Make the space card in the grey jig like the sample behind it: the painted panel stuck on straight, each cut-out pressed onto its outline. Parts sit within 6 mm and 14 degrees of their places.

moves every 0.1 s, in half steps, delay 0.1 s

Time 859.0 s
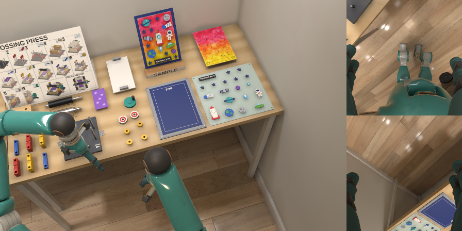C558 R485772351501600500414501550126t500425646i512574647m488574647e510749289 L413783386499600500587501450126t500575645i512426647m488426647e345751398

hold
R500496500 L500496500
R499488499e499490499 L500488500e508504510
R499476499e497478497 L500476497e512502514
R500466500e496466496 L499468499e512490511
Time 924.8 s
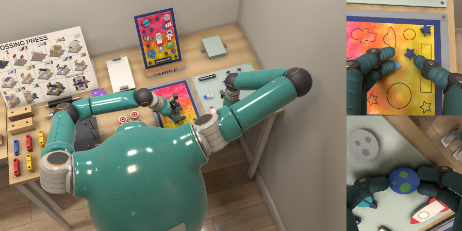C558 R551845466500600500452500412034t500473629i512524630m488524630e594737428 L497834462556581517528501404026t500522645i512479646m488480647e392784432

R501486501m500496499 L499486501
R500480500t500504499i500496499 L499478501
R499486499 L500482500m500501499
Lm500502498
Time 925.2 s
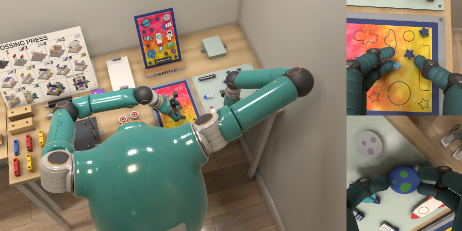C558 R552842466500600500452500412033t500473629i512523630m488523630e595736426 L497831462555582516528500404027t500522645i512479646m488476648e392783433

hold
Lm500501499
R500498500 L497502497
R493480499 L480498490
R482460499i500497499m500497499 L457494482
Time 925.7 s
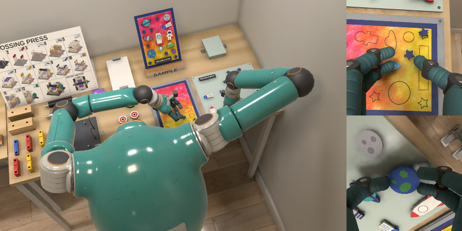C558 R552841466500600500452500412033t500473629i512523630m488523630e595735426 L497831462555582516528500404026t500522645i512479646m488478646e392782433

R453456495t500503499 L432490476
R425464494e485504532 L418490469
R406480493e476516554 L411488465500500500500e412492463
R402494495 L408486465
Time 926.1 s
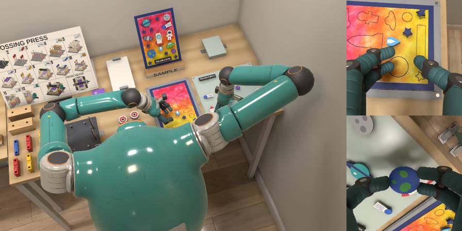C558 R542833465500600500452500412033t500473629i512523630m488523630e594734427 L483829457555582516528500404026t500522645i512479646m488478646e379781428

R400506488 L408494462
R401498493500502500500 L415482469
R399502492 L432490474
R399504492 L452494481
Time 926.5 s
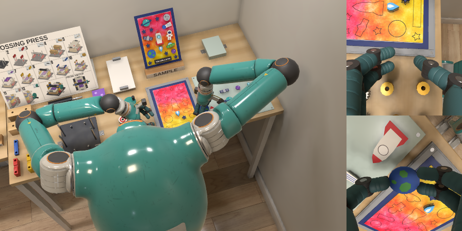C558 R521832463500600500452500412033t500473629i512523630m488523630e585741442 L464826449555582516528500404026t500522645i512479646m488478646e360778419

R401504493e427532569 L476498491
R401508493e421530566
R402512492
R408516492
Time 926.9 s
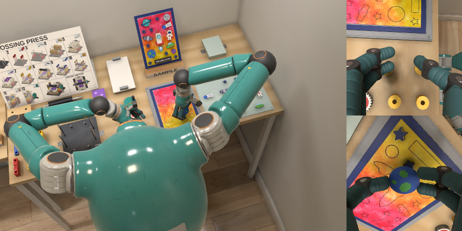C558 R499833462501600500452500412033t500473629i512523630m488523630e570748457 L457825447555582516528500404026t500522645i512479646m488478646e354776414

R423510495500500503500
R447508495
R474504498
R493502499
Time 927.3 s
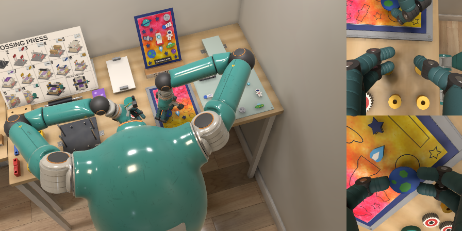C558 R483835460500600500452500412033t500473629i512523630m488523630e555755466 L457825447555582516528500404026t500522645i512479646m488478646e354776414

hold
hold
hold
R504508498
R507516495
